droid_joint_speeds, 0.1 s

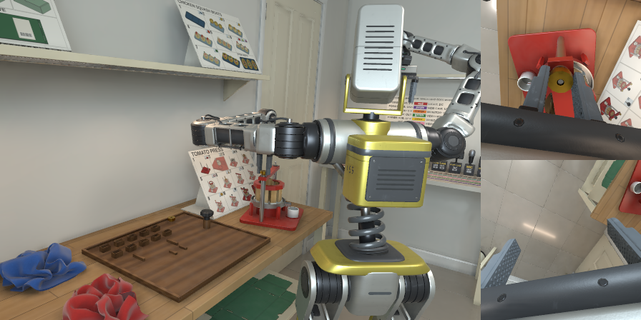R joints -22 143 53 82 -42 109 -144, 378 -244 518, 0 0 -100, 0 100 0, 110. L joints 86 55 -78 111 -89 99 -165, 411 230 222, 0 0 -100, 65 76 0, 28. Torso joints 461. Base. Camera -881 429 522, 98 -8 -20, -7 -100 4

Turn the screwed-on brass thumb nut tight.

[0.01, -0.01, 0.00, 0.01, 0.00, 0.00, 0.00, 0.00, 0.01, -0.03, -0.01, 0.01, 0.00, 0.04, 0.06, 0.64, 0.000, 0.000, 0.000, 0.00]
